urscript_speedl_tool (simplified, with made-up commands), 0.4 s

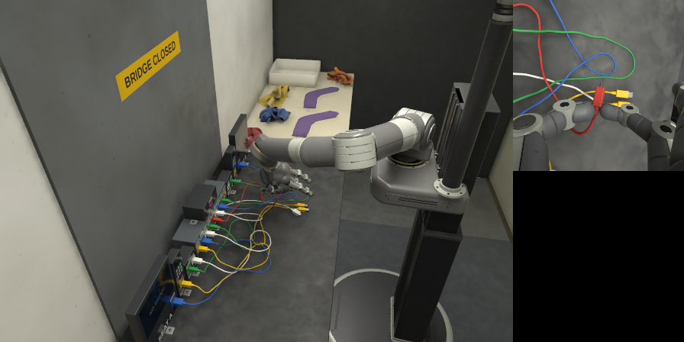R 71 958 1210, 24 92 32, 97 -23 -8, 5, tips 0 -17 158, 30 106 171, 0 12 160, -30 106 171. Camera 1047, -2 58 82, 100 3 0

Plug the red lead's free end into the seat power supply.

speedl(in_tool([-0.069, -0.109, -0.125, 0.76, -0.27, -0.97]), a=5)
rq_move(255)
set_thumb([0.000, 0.005, -0.005])
set_index([0.000, -0.006, 0.003])
set_middle([0.000, -0.008, -0.005])
set_ring([0.000, -0.004, 0.002])
